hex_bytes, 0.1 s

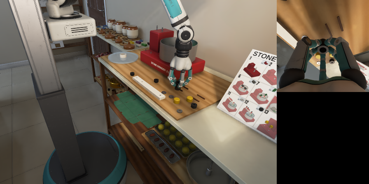R 206 435 791, 0 100 0, 62 0 -79, 26, tips 0 -20 146, 20 -6 146, 12 17 146, -13 18 146, -19 -7 146. Base. Camera 1347, 0 53 85, 100 0 0

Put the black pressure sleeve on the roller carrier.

8477AB7317FF8027CCEDB800800800800800800800800800800800800800800800800800800
